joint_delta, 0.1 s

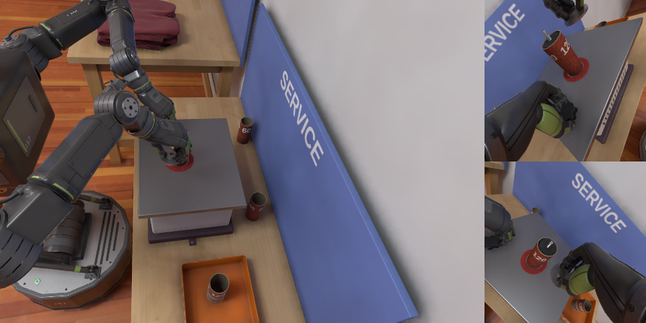R joints 123 44 -99 111 -90 69 -129, 470 -112 343, 0 1 -100, 94 35 0, 17, tips 15 31 124, 21 63 126, 3 63 125, -13 57 122, -28 59 109. L joints 112 42 -102 126 -107 63 -118, 423 72 237, -1 1 -100, -88 48 1, 29, tips 15 -22 124, 21 -68 126, 4 -64 126, -13 -59 122, -27 -61 110. Torso joints 276. Base. Camera 506 -619 957, 19 60 -77, 98 -11 16

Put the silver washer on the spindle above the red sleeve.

R516450525436532523480486t501516495i499489497m501494498r500500500l500500500 L500500500500500500500485t501487497i499511497m500504498r500500500l500500500 B500500500
